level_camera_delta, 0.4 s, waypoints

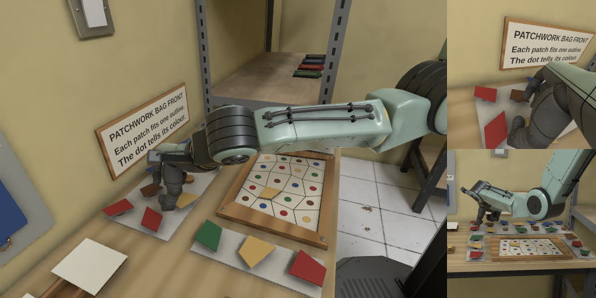R -154 352 391, -41 91 -6, -40 -11 91, 22, tips 22 28 129, 23 85 130, 8 52 90, -13 48 80. Base. Camera 384, -2 53 85, 100 4 0

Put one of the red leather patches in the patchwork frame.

R413508490499468510499t500500501i500500501m500500499r500500499 B500500500
